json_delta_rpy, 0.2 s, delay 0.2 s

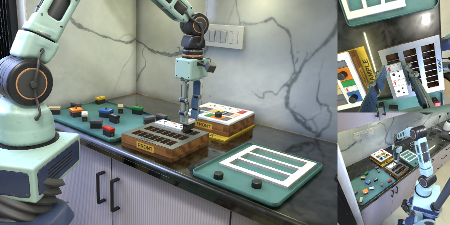R 364 -353 95, 0 0 -100, -89 45 0, 43. Base. Camera -719 -489 421, 94 18 -28, 19 -98 3

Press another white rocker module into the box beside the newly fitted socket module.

{"arm": {"position": {"x": -0.1, "y": 0.2, "z": -7.7}, "grip": 0.24}}
